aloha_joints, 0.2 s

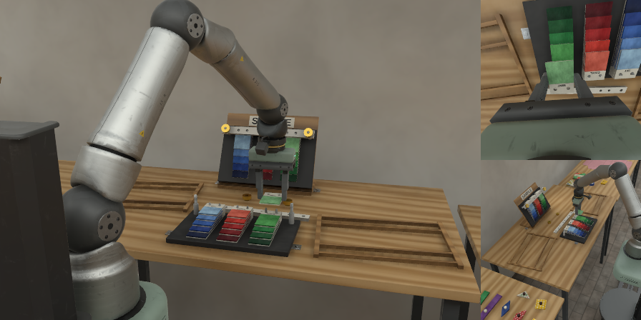R joints 21 31 -2 98 0 51 -24, 529 -207 97, 0 -1 -100, -1 100 -1, 51. Torso joints 512. Base. Camera -618 -448 533, 92 26 -28, 27 -96 -1
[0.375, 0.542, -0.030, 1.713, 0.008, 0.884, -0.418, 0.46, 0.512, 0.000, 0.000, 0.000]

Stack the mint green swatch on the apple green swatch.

[0.369, 0.558, -0.027, 1.748, 0.014, 0.834, -0.408, 0.42, 0.512, 0.000, 0.000, 0.000]
